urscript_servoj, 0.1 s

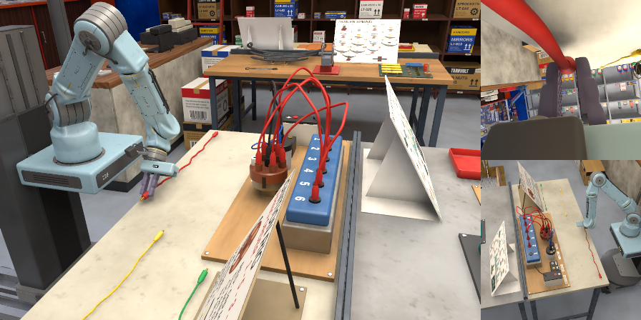R joints 32 47 34 138 -115 79 -25, 394 -156 29, -4 -68 -73, 100 -6 1, 14. Torso joints 438. Base. Camera 943 -998 575, -27 86 -43, 96 29 -3
servoj([0.5639, 0.8145, 0.6003, 2.4001, -2.0056, 1.3837, -0.4380])
rq_move(207)
set_torso([0.438])
set_base([0.000, 0.000, 0.0000])

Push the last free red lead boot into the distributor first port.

servoj([0.6923, 0.7203, 0.7285, 2.3290, -1.7699, 1.2795, -0.5801])
rq_move(255)
